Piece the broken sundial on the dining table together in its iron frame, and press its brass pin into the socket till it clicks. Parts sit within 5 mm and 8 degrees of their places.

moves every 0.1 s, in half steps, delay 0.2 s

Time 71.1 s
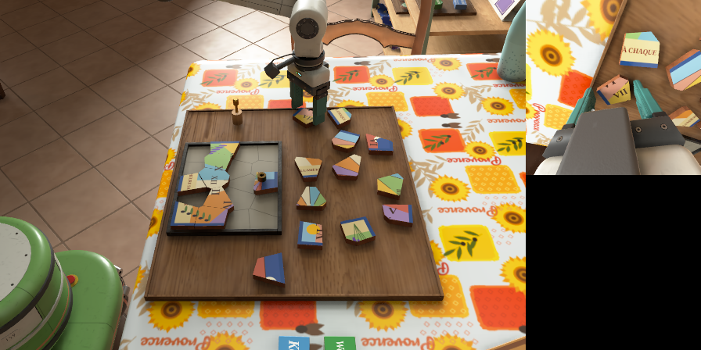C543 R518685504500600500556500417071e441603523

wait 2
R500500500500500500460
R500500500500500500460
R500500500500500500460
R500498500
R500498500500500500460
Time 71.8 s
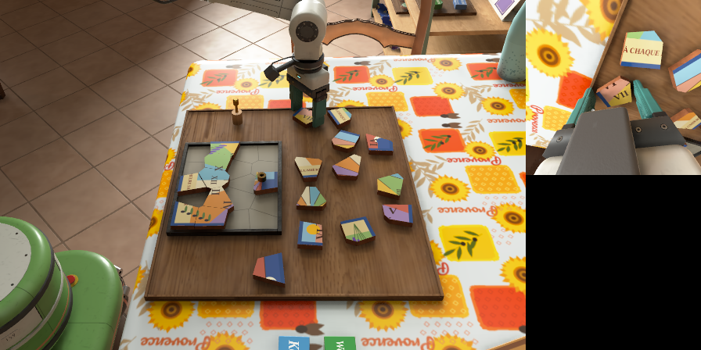C543 R518687504500600500557500418071e440604523

R500498500500500500460
R500500500500500500490
R500500500500500500490
R500490500500500500490
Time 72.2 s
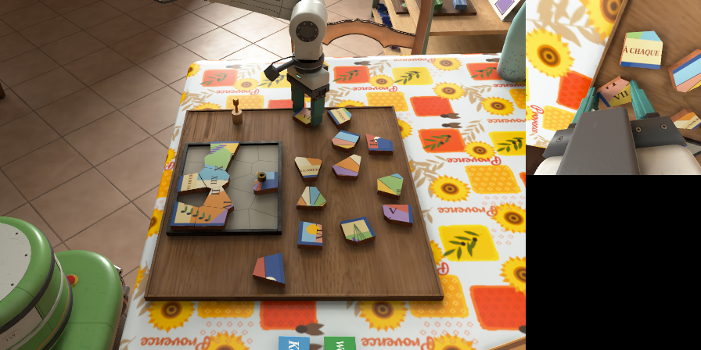C543 R518686504500600500557500418058e440604523

R500472500
R491460492500508500500e496476518
R476458477500520502500
R460464459500534500500
R444478445500548500500
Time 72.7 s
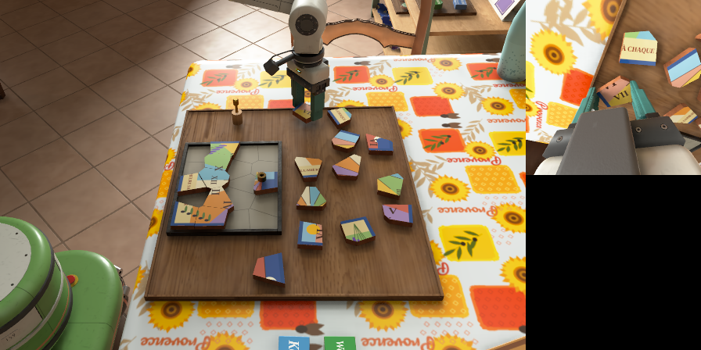C543 R517682504500600500555500416058e440601524

R436488437500554500500
R434496435500556502500
R433498432500556502500e483488511
R433500432500556502500e490486510
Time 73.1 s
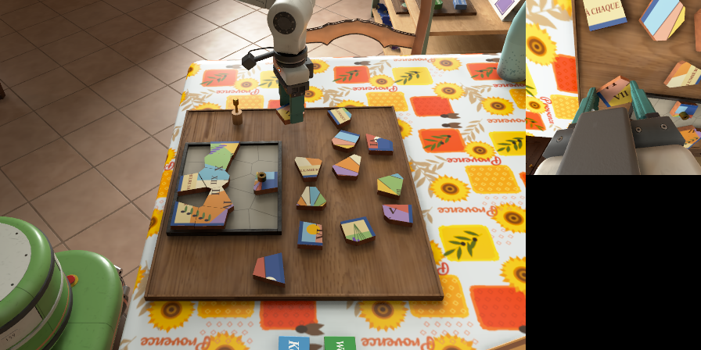C543 R506677493501600500525500403058e434599528

R439502440500552500500e492490507
R446506448500546500500e497496503
R458506458500536502500
R470508469500526502500
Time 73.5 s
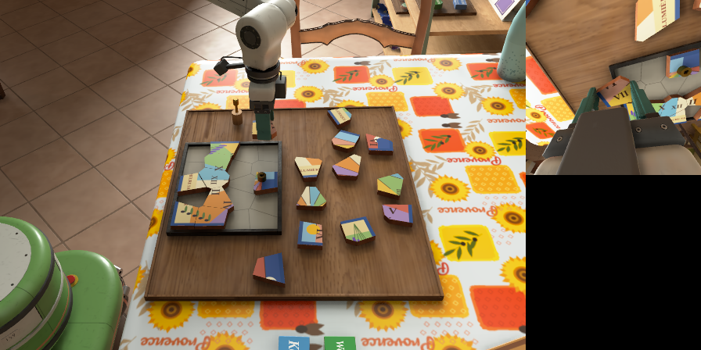C543 R492677479500600500485500401058e431597530

R481512482500516500500
R491514492
R498512498
hold
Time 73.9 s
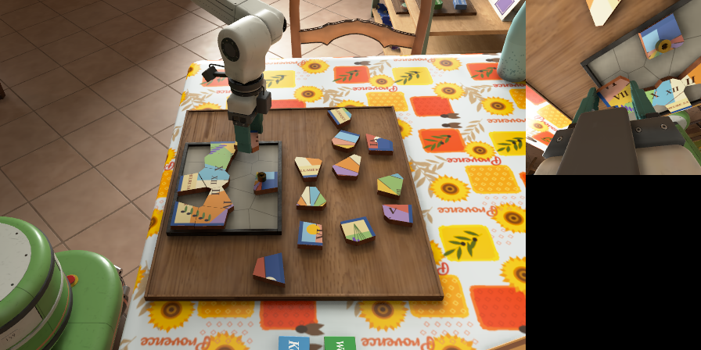C543 R485679472500600500465500406058e431597530

hold
hold
R500502502
R500506502
R500512500
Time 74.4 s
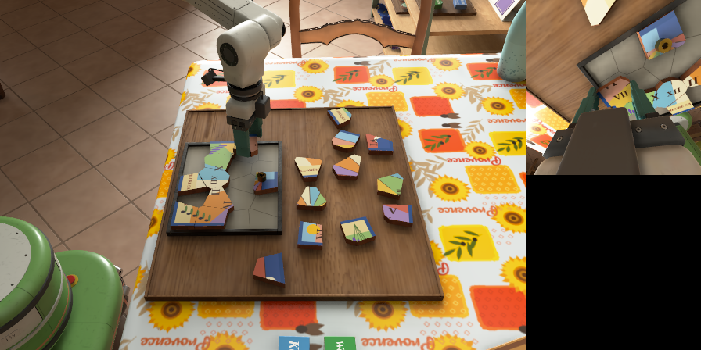C543 R485680472500600500464500407058e431598530

R498516500
R498516500
R500514500
R500508500500498500500
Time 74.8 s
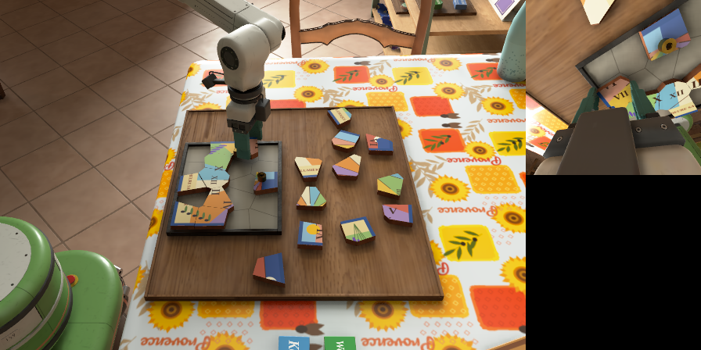C543 R485683472500600500464500407058e431599530

R500502500
hold
hold
R500500500500500500516
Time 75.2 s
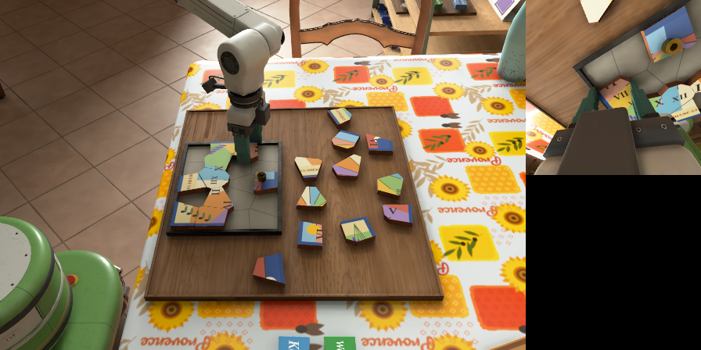C543 R485685472500600500465500406058e430600529

hold
hold
hold
hold
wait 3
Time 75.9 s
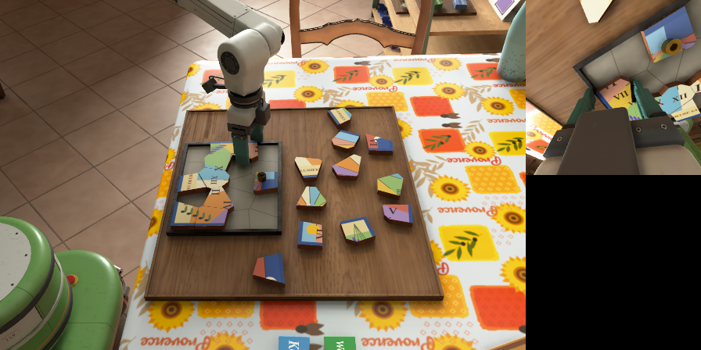C543 R485685472500600500465500406071e430600529

R500492500
R500478500
R516470491500498500500
R543470479500494500500
R571478464500490500500
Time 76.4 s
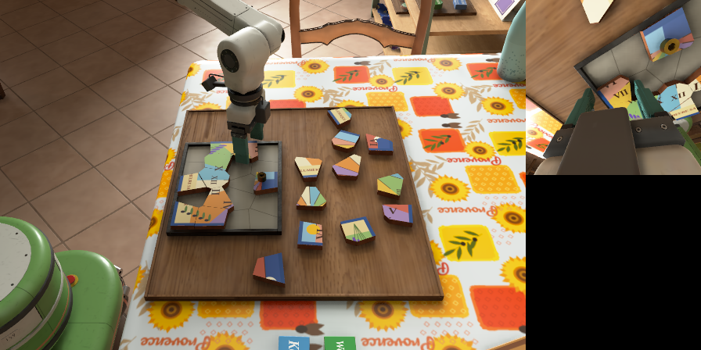C543 R485683472500600500465500406074e430599529

R592488454500486500500e587510455
R596498451500484500500e589510447
R587502455500486500500e576510449
R569506466500490500500e556510457
